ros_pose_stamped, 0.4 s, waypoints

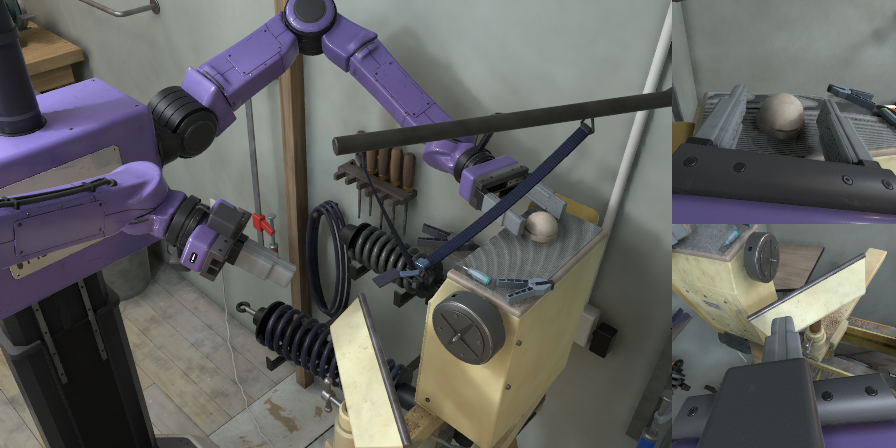R 461 132 1204, 79 46 -41, 50 -87 0, 0. L 623 482 1199, 96 -26 -5, -26 -97 0, 72. Camera 946 -262 1739, -57 57 -59, 71 70 0
right_pose: {position: {x: 0.4610, y: 0.1315, z: 1.2042}, orientation: {x: -0.812, y: -0.218, z: -0.522, w: 0.141}}
right_gripper: {position: 0.0000}
left_pose: {position: {x: 0.6229, y: 0.4821, z: 1.1994}, orientation: {x: 0.719, y: -0.097, z: 0.682, w: 0.090}}
left_gripper: {position: 0.0718}

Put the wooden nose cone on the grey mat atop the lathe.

right_pose: {position: {x: 0.4609, y: 0.1314, z: 1.2042}, orientation: {x: -0.812, y: -0.218, z: -0.522, w: 0.141}}
right_gripper: {position: 0.0005}
left_pose: {position: {x: 0.6134, y: 0.4850, z: 1.2074}, orientation: {x: 0.719, y: -0.097, z: 0.682, w: 0.090}}
